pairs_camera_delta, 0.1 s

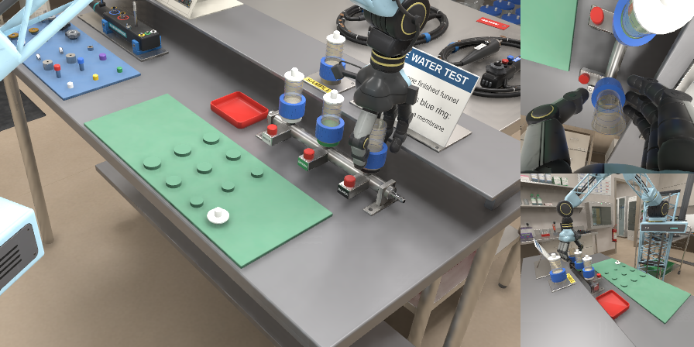R 217 -51 1179, -4 80 60, 58 -47 67, 64, tips 0 -45 176, 30 42 178, 0 43 178, -30 42 178. Camera 1626, 4 -80 -60

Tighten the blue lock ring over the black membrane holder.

position x=+1 y=+0 z=+0 rotation rx=+1.1 ry=-20.9 rz=-15.5 grip=-1 thumb thumb_x=+0 thumb_y=+0 thumb_z=+0 index index_x=+0 index_y=+0 index_z=+0 middle middle_x=+0 middle_y=+0 middle_z=+0 ring ring_x=+0 ring_y=+0 ring_z=-1
